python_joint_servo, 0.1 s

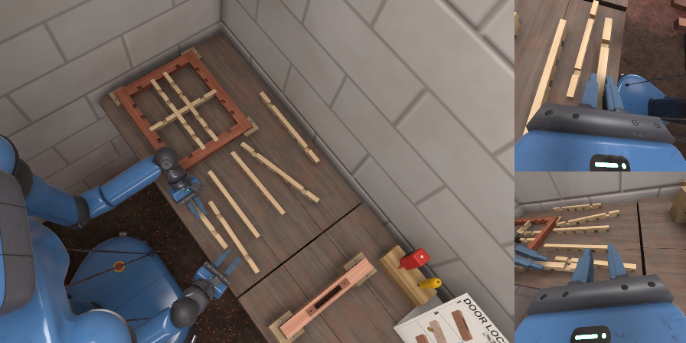R joints 6 -34 135 32 -37 146, 426 -179 146, 90 23 -37, 25 -97 0, 28. L joints -8 1 110 45 -98 111, 435 8 85, 2 -71 -71, -100 -2 0, 15. Torso joints 613. Base. Camera 271 -321 1482, 27 22 -94, 79 -60 9
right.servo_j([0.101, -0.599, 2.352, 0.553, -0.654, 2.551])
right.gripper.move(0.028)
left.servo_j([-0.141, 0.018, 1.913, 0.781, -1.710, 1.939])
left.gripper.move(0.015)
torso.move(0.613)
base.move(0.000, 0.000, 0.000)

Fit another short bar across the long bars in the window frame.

right.servo_j([0.100, -0.599, 2.352, 0.552, -0.655, 2.553])
left.servo_j([-0.029, 0.000, 1.953, 0.770, -1.697, 1.984])
left.gripper.move(0.000)
